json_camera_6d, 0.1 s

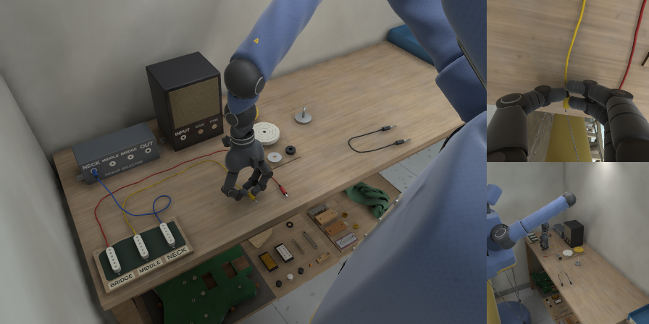R 13 87 1026, 7 77 63, 80 -42 43, 1, tips 0 -14 159, 15 6 160, -15 12 160. Base. Camera 821, 0 -70 -71
{"arm": {"position": [0.013, 0.087, 1.026], "rotation": [-0.597, -0.470, 0.650, 0.799, -0.423, 0.427], "gripper": 0.001, "thumb": [0.000, -0.014, 0.159], "index": [0.015, 0.006, 0.160], "middle": [-0.015, 0.012, 0.160]}, "base": [0.000, 0.000, 0.000]}

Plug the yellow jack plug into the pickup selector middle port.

{"arm": {"position": [0.005, 0.081, 1.019], "rotation": [-0.576, -0.480, 0.662, 0.814, -0.408, 0.413], "gripper": 0.000, "thumb": [0.000, -0.010, 0.156], "index": [0.015, 0.005, 0.159], "middle": [-0.015, 0.009, 0.159]}, "base": [0.000, 0.000, 0.000]}
